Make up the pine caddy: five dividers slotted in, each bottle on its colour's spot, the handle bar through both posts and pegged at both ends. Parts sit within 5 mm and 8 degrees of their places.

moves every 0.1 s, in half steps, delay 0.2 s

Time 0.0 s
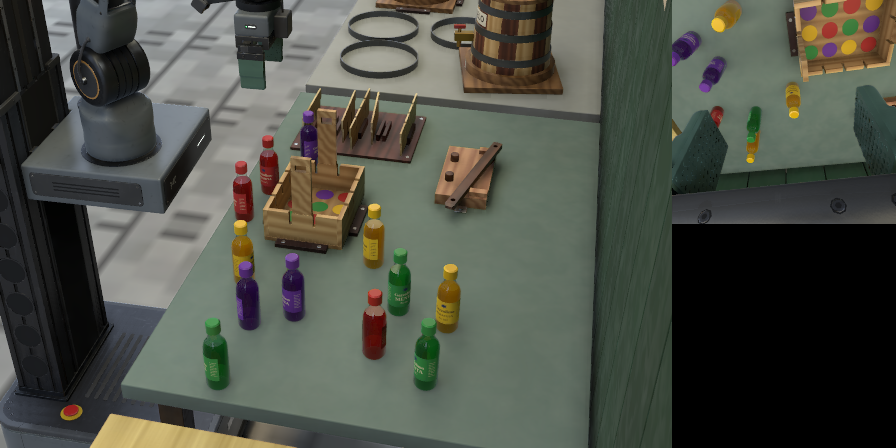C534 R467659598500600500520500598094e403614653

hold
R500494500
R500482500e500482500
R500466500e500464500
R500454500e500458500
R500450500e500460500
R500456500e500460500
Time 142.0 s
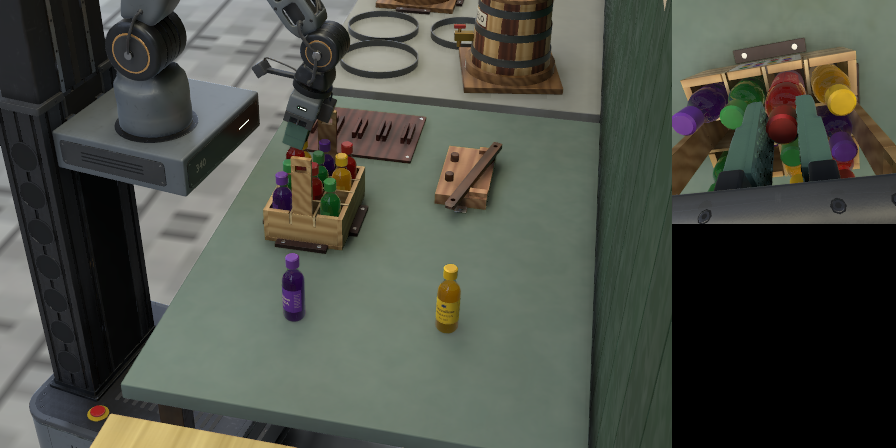C534 R478710630471595506524501597020e439600645

R500508500
hold
hold
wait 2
R500476500
R499450496
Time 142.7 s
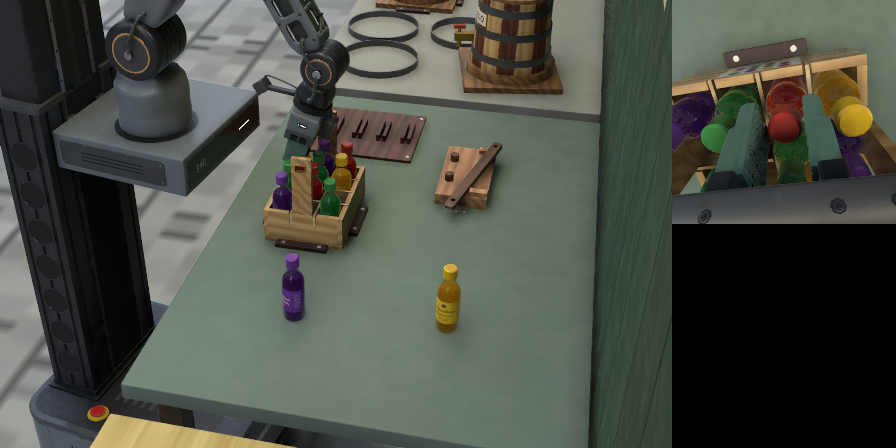C534 R478717630471596507523500597028e444602643

R500438476498492497500
R501438450498484494509
R499444427500478493500
R498450411499476491500
R498466401497474490500
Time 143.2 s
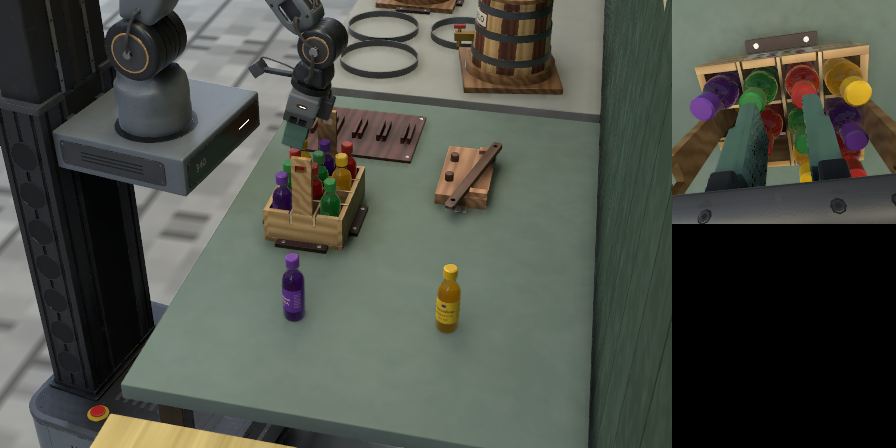C534 R478704624473596505518500598028e435598645

R499484395499472488500
R500498392500470490500
R500508392500472490500
R501516394500472490500
R499524395500472490500
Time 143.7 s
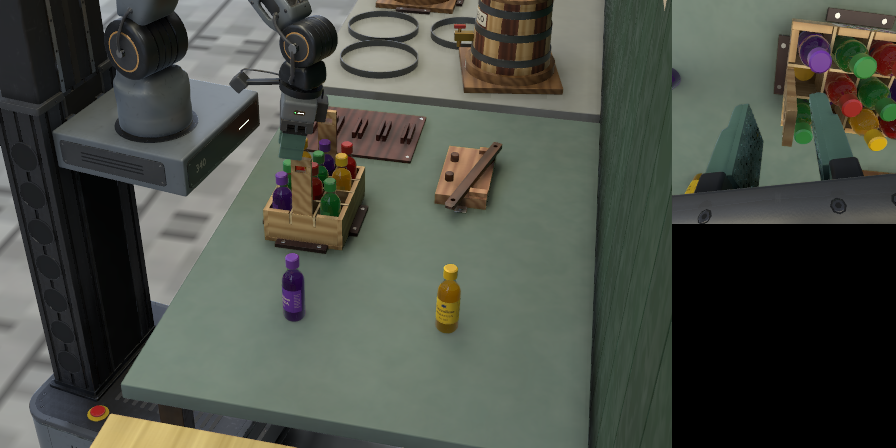C534 R477696597483598499492500600037e431598639

R499530395502472489500
R500532397502472489500
R500532397502472489500
R501532401502474489500
R501528416503478490500
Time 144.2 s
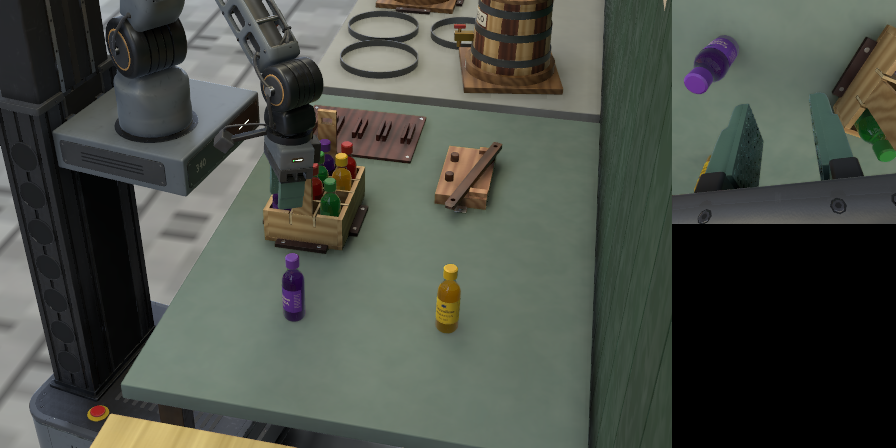C534 R477702567493600498466499594037e436605623

R500520438503484493500
R500512468500490497500
R501504492
hold
hold
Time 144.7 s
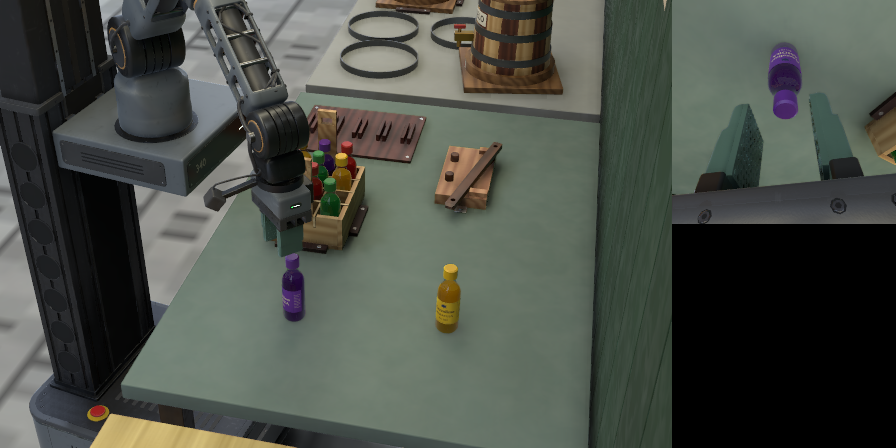C534 R476708548500600500449500586037e438615610

R513524508
R522546514
R517544510
R505528504500500500480
R500518500
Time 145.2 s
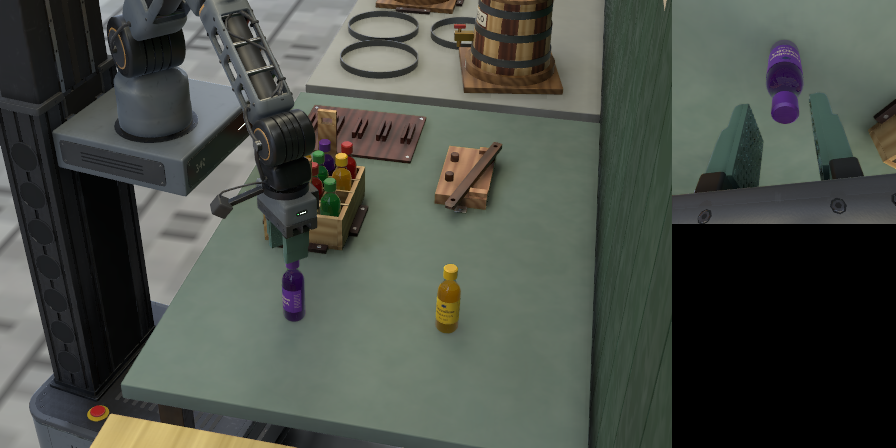C534 R479713549500600500449500586037e440617609

R500516500
hold
R500502500
R500500500500502500494
hold
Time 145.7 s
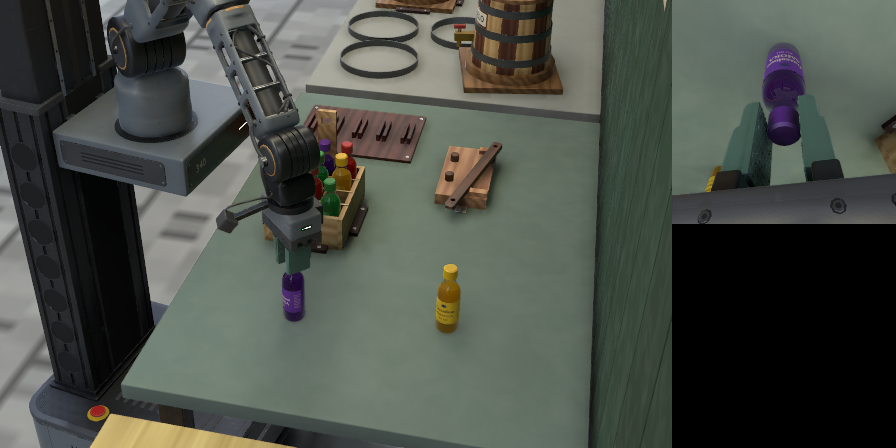C534 R480719550500600500449500586021e442619607

hold
hold
R501476502500498500500
R503452508500496500500
R512440534500490500500
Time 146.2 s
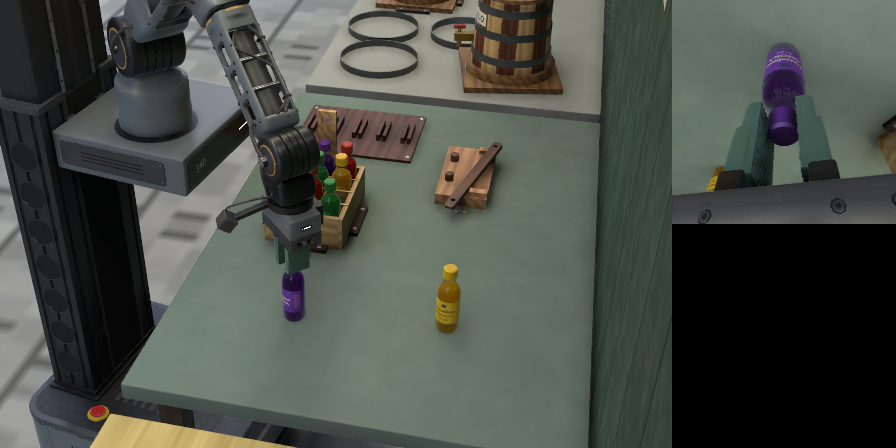C534 R480718550500600500450500586020e442619607

R525438559500482500500
R535440571500478500500
R541442574500476500500
R543444575500476500500
R545444574500476500500
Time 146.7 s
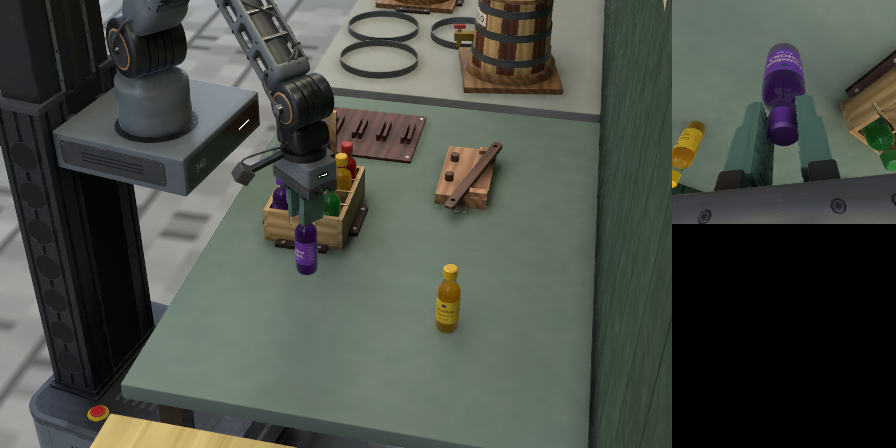C534 R486702563500600499438500578020e440610618

R545444574502476499500
R541446574503476500500
R535448581501474502500
R529454585500474500500
R514468593502476499500
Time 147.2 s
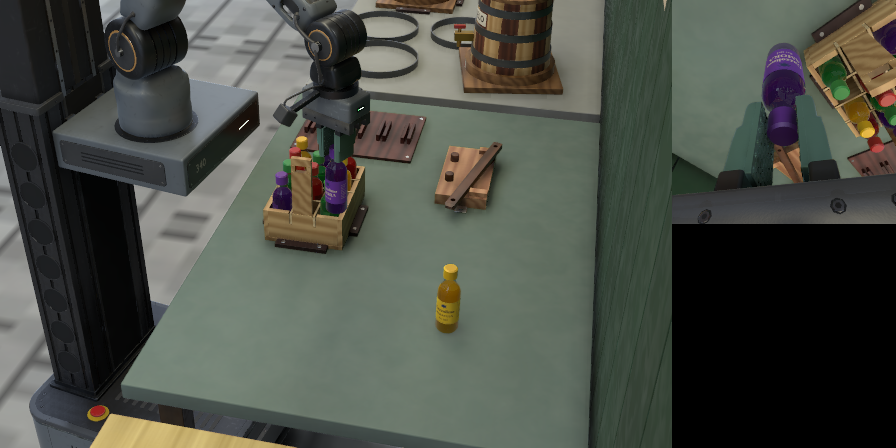C534 R498686584500600500421500561020e438603632

R498488594502476499500
R487506585500476500500
R481522573500476500500
R483550549501476502500
R489572525501478502500
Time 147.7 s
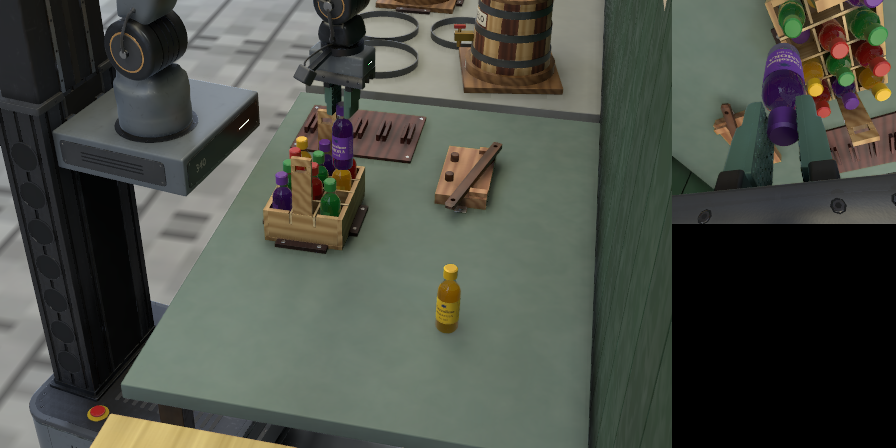C534 R499682609500600499409501541020e432597644

R494574509502482499500
R496556505502486499500
R497530502500492500500
hold
hold
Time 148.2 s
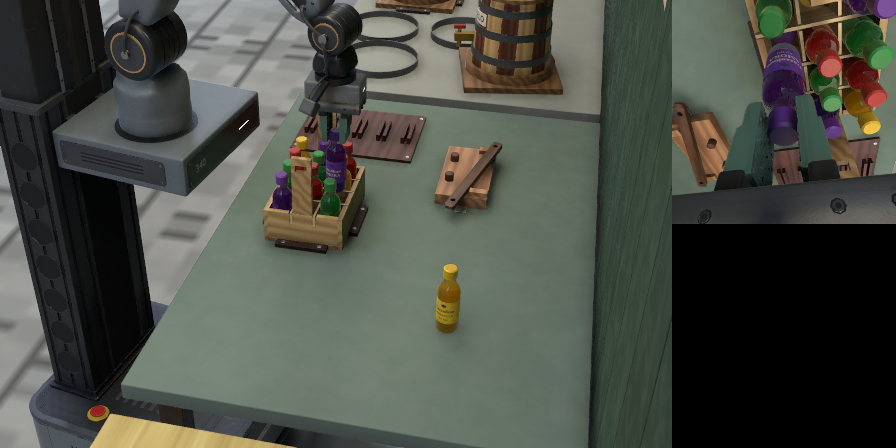C534 R497699614500600500403500524020e435598644

hold
R500510500
R500522500
R500536497
R500546497
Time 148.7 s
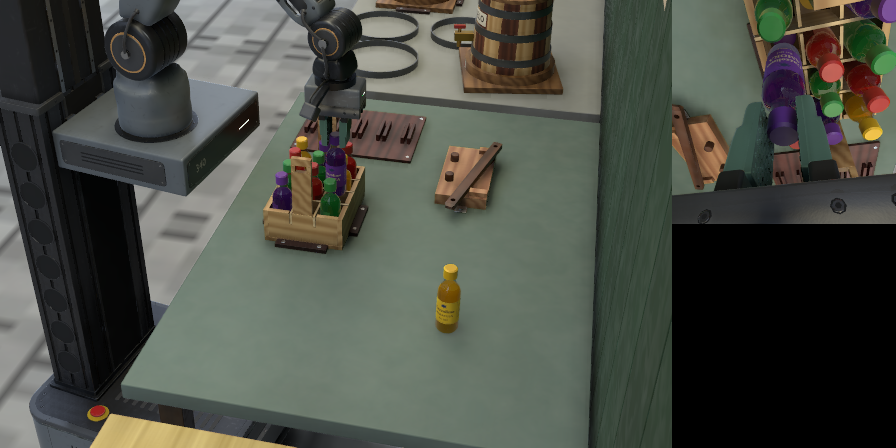C534 R497701614500600500403500524020e436599643

R500554500
R500558500499500498510
R500544500499500498508
R500524500500500500500
R498508501
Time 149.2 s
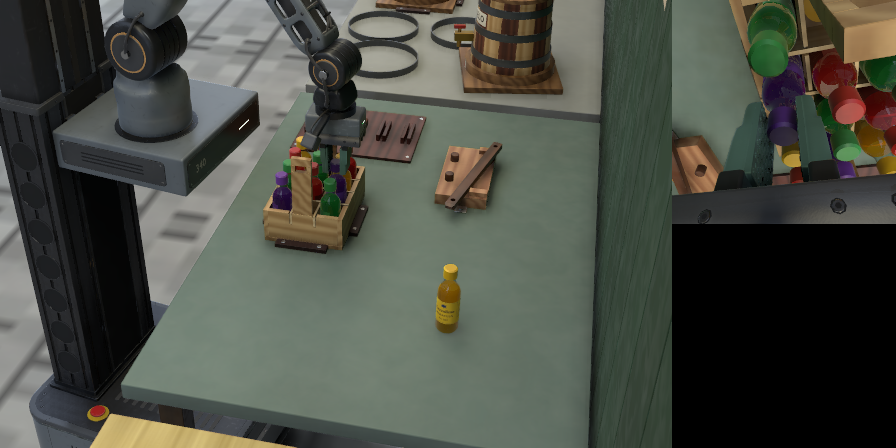C534 R497715614500600500403500524020e444603639

hold
R500500500
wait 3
R500476500
R502454496
R511456480496496501500
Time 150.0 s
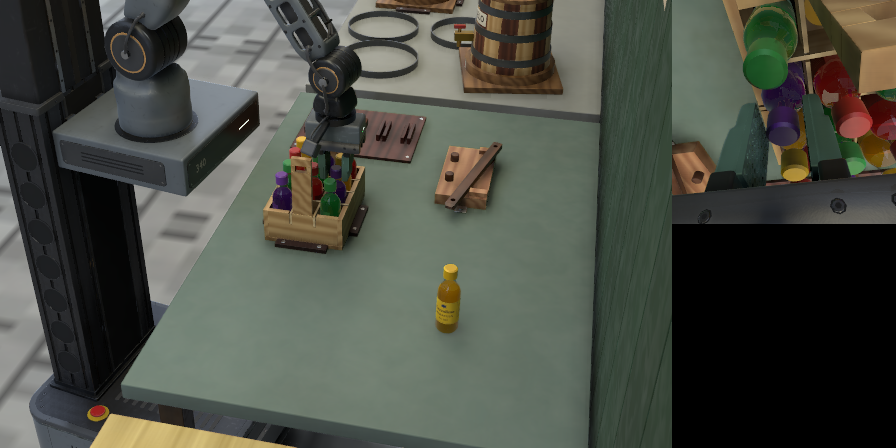C534 R497717614500600500403500524028e446604639

R524470458494488502509
R541486434490482503500
R552496414487478502500
R556502406484476502500
R556502403484476502500
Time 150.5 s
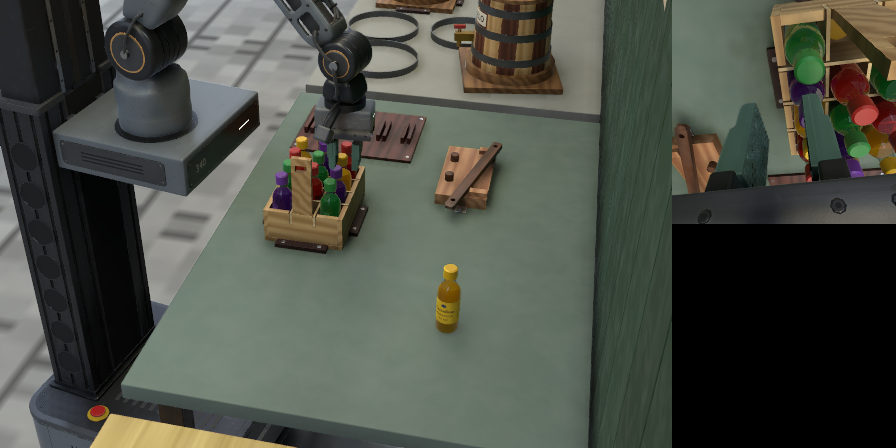C534 R502708605500600495401500516028e444604638

R558502405484476499500
R558502405483474497500
R558502405483476497500
R559502407483476497500
R560502406483474497500
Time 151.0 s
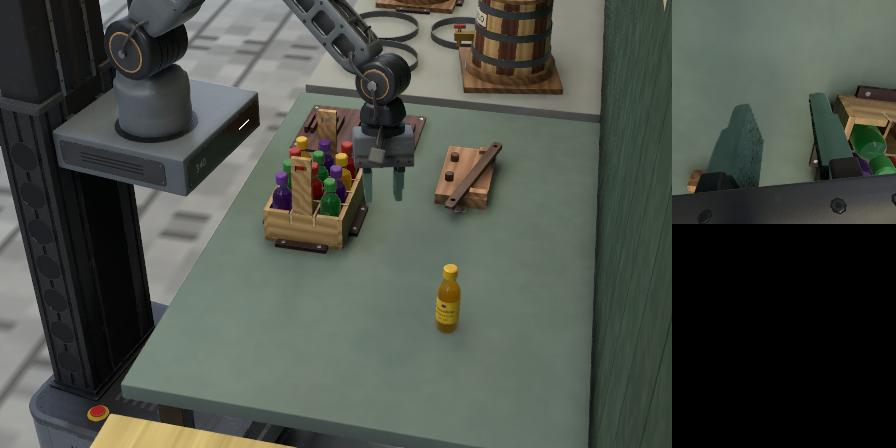C534 R516708582501598482400500495037e455615627

R560502406482474496500
R558502405484476494500
R557502408485476493500
R549502424487480495500
R535500446489486495500
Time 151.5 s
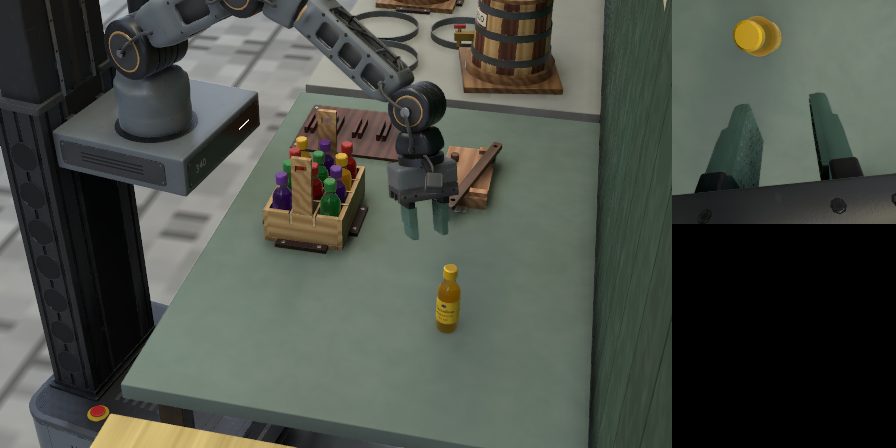C534 R532708555509594468404500472037e464632616

R520500473495492496500
R507500493
hold
hold
R496524512
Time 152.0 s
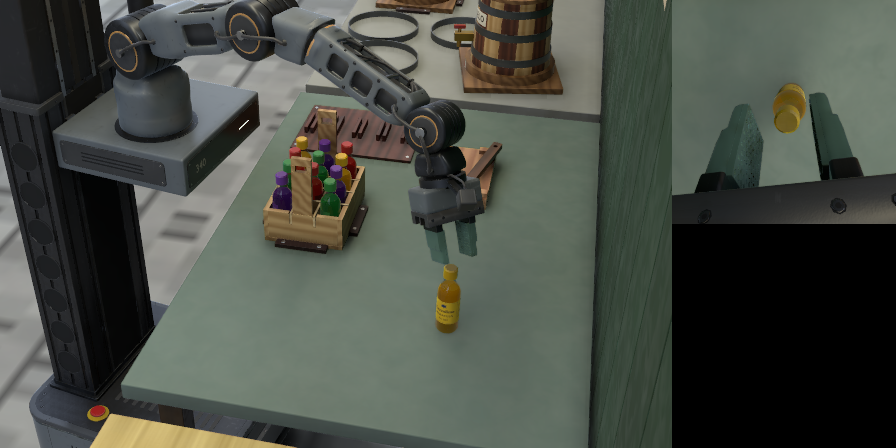C534 R541708540517591463409500459037e468645610

R492546523
R494542519499498498500
R497530507499498498480
R500522500500500500500
R500516500
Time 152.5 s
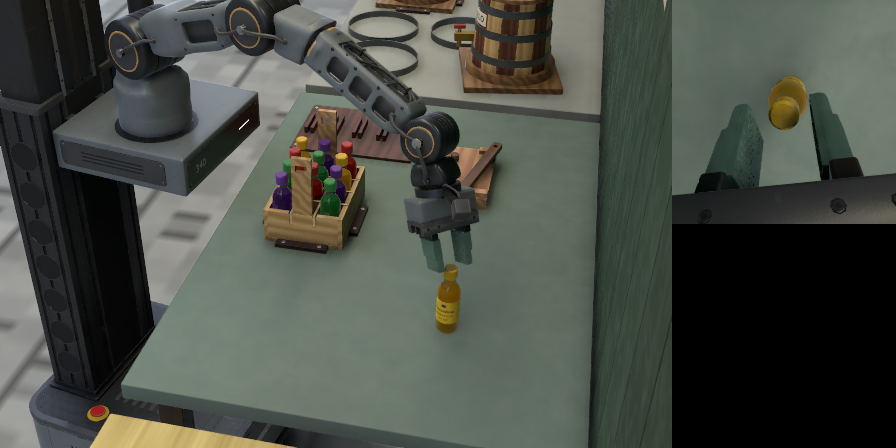C534 R540715544518591462409500458037e468643611

R500508500
hold
R500500500500500500493
hold
hold
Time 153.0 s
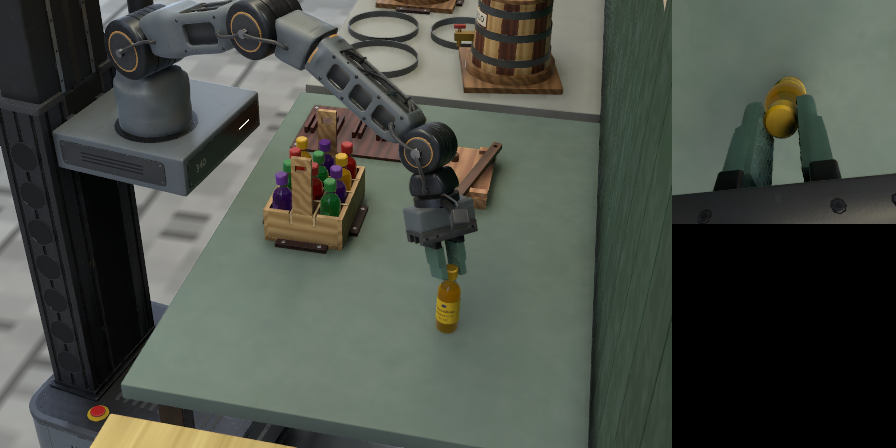C534 R540719544518591462409500458020e468645611

hold
R498474501
R495448506500502500500
R480436531500508500500
R466442556500512500500
R461446572500514500500
R459452581501516502500
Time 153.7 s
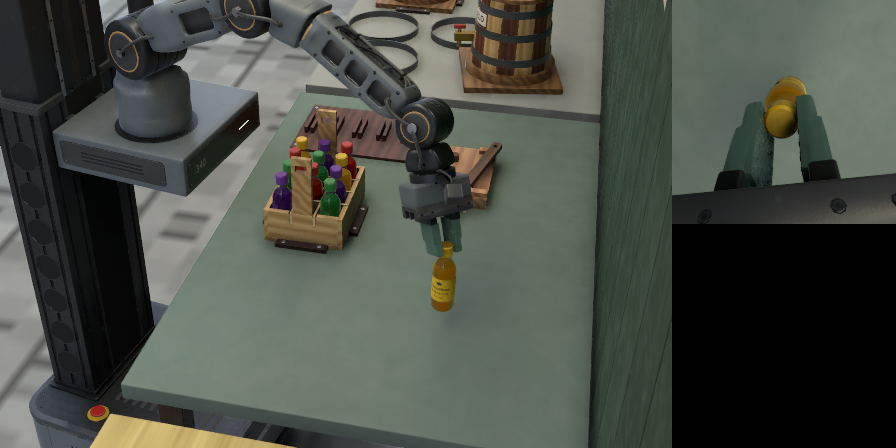C534 R537709548516591462407501462020e466637613

R464456587501518502500
R468456589500518500500
R469456591500516500500
R468458589501516502500
R465456586501518502500
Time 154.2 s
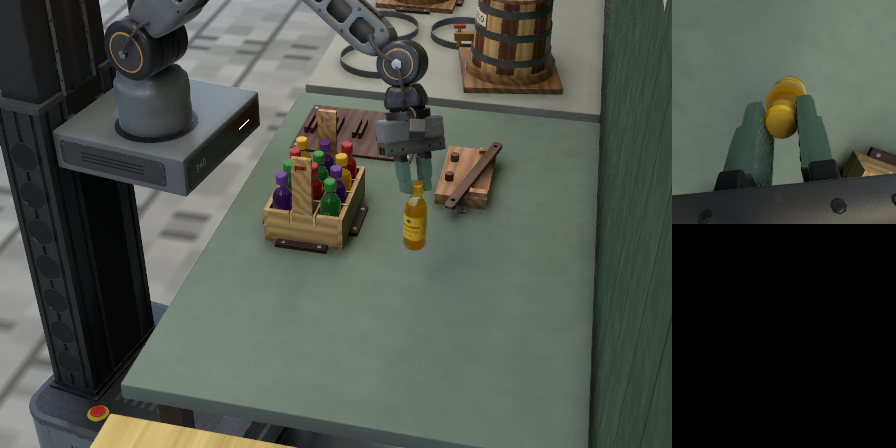C534 R527695571511591459403501477020e457615628

R461454587500518500500
R452456581500516500500
R444458574501516502500
R431464566501518502500
R420474557501518502500
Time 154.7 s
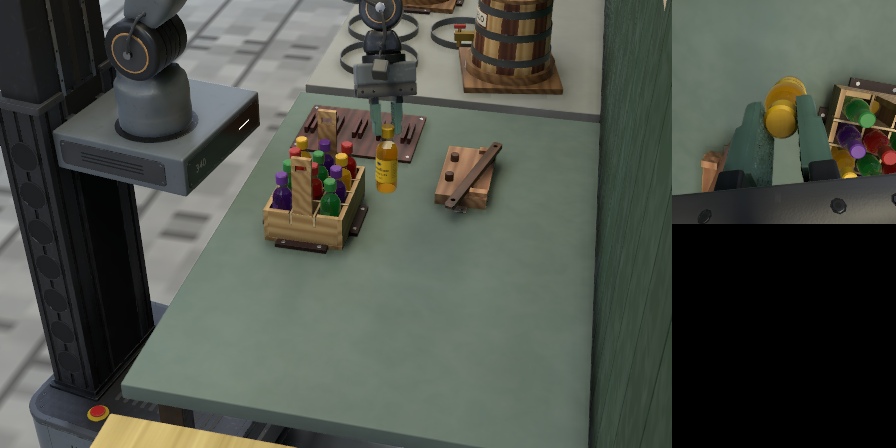C534 R516683595504591458400501492020e444602642

R408486543501518502500
R404498527500518500500
R414514514500516500500
R433532506501516502500
R458562500500516503500
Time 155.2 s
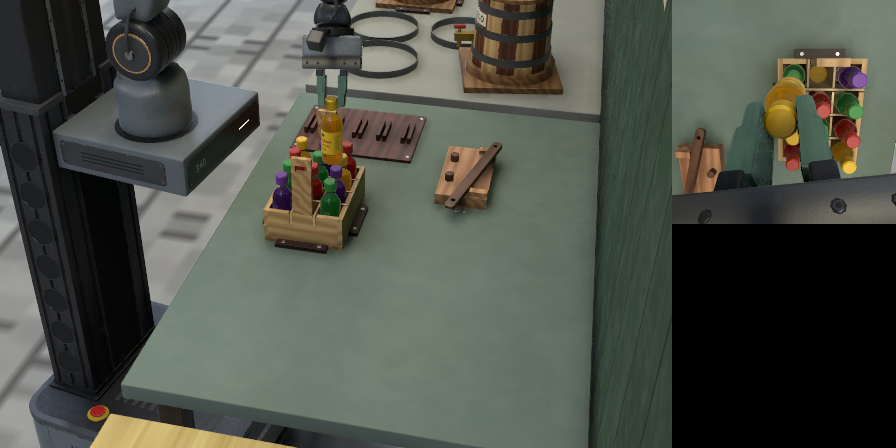C534 R492679607498591458400502509020e424595651

R477582499498516501500
R487578499500514500500
R493558500500510500500
R496530501
hold
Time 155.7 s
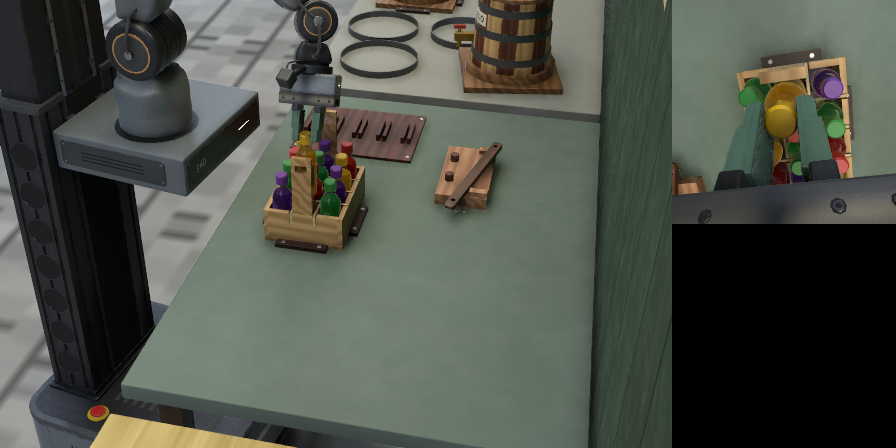C534 R484697607491591459403501523020e428595649

hold
hold
R502510499
R502524496
R499536496
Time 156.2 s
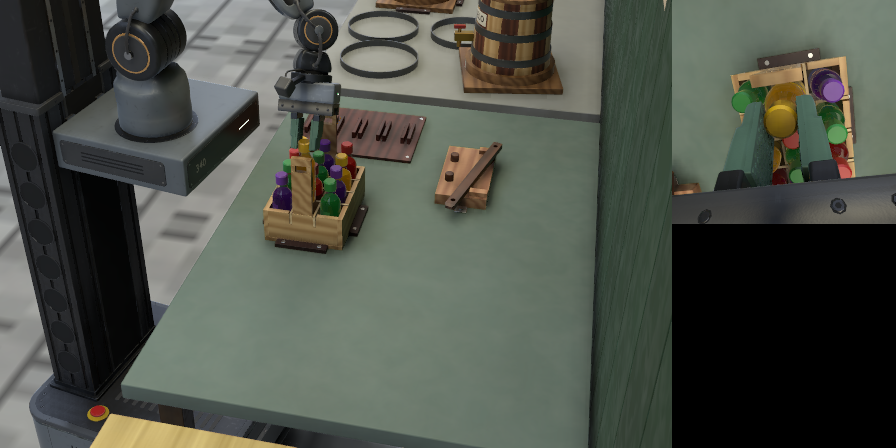C534 R484699607491591459403501524020e430596649

R499544498502500499500
R500556500
R500560500500500500510
R500544500500500500508
R498522501
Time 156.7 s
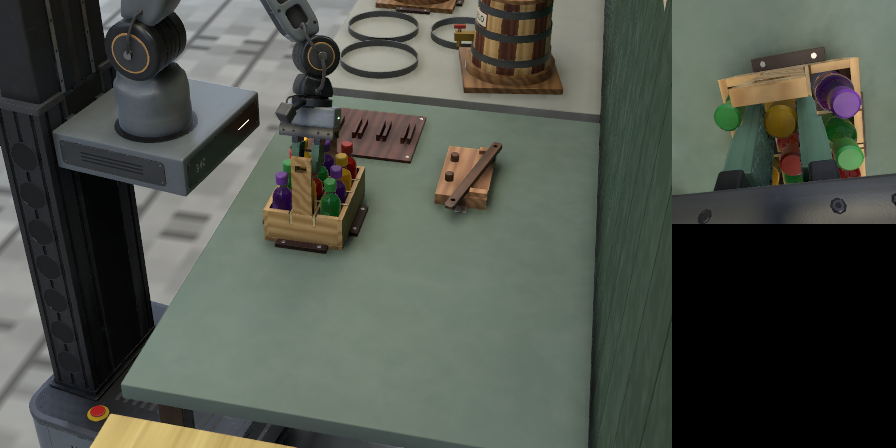C534 R484712606491591459403501524020e439599645

R498508501
hold
hold
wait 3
R500478500
R504456499
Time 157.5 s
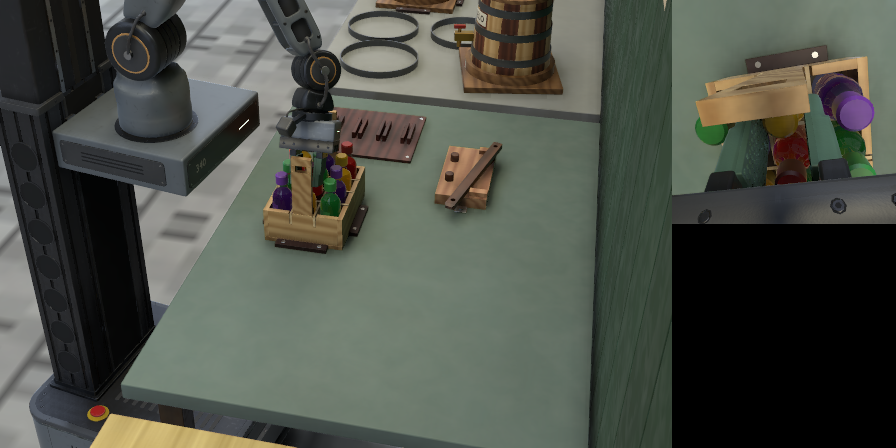C534 R484717606491591459403501524028e444602643

R520458503504504499500
R540470508509506499504
R571486513513508498500
R592498518517510496500
R599512518520512493500
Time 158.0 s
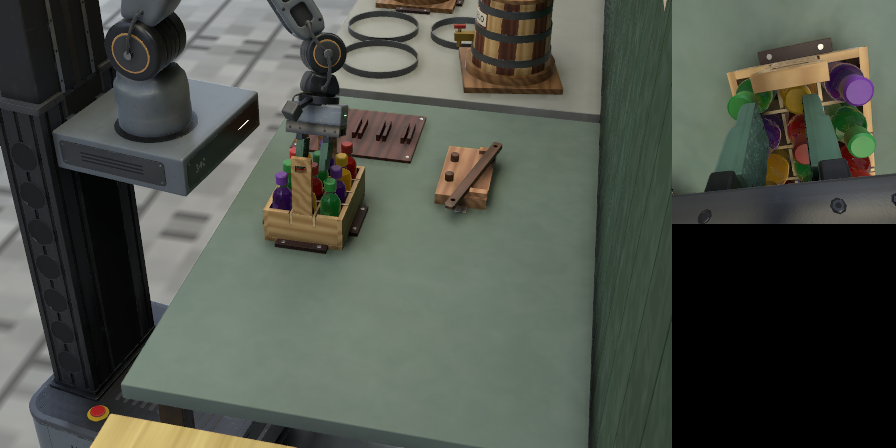C534 R488709607491592462403501526028e440600645

R597522519521512492500
R596534518520512493500
R594544519519512492500
R593548517519512489500
R592548518519512489500
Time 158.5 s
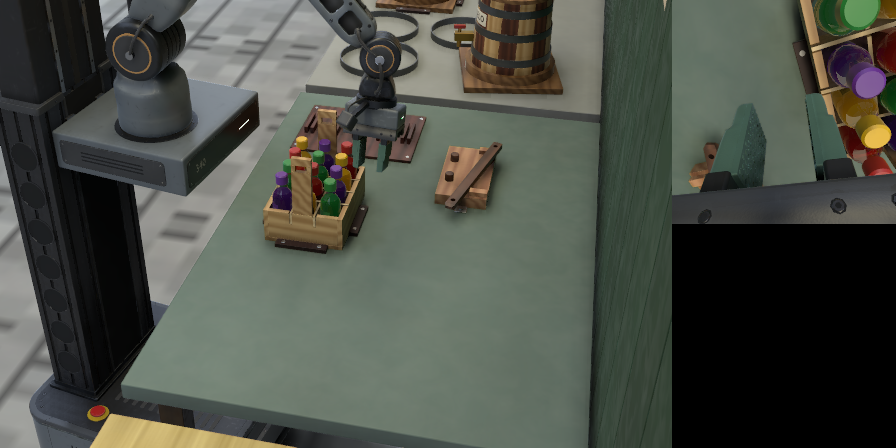C534 R514713613492598481407500536032e456610641

R590548517519512492500
R588546516517512490500
R573538512515510490500
R553528509511508492500
R528516505
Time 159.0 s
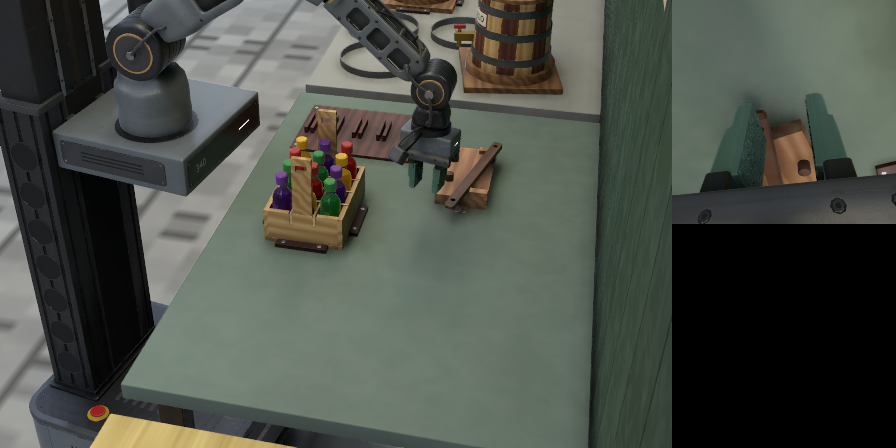C534 R540726618499600499412500547032e473628637

hold
hold
hold
R509522509
R516544516
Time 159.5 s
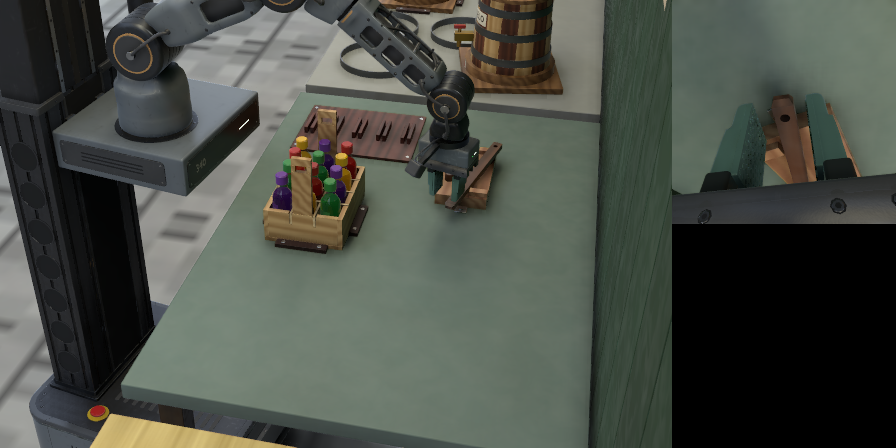C534 R547730619503600504413500550032e477635636

R511548512
R502538503
R499522498
hold
hold
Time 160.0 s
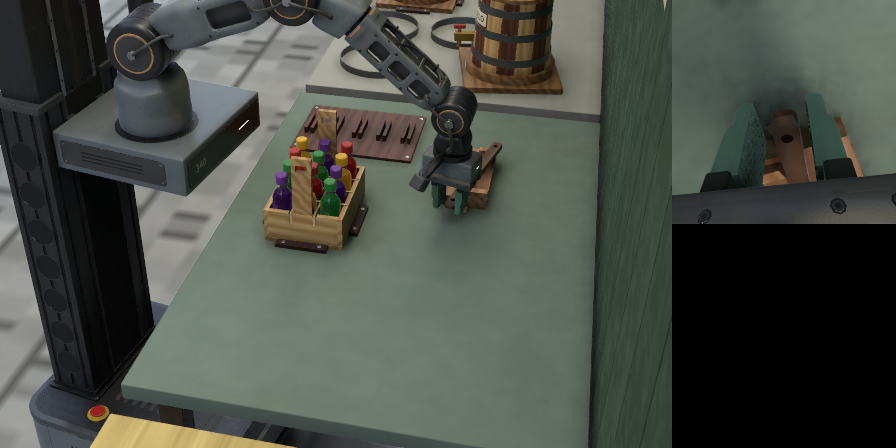C534 R549739622503600504413500550032e480642637

R500498500500500500479
hold
hold
hold
hold
hold
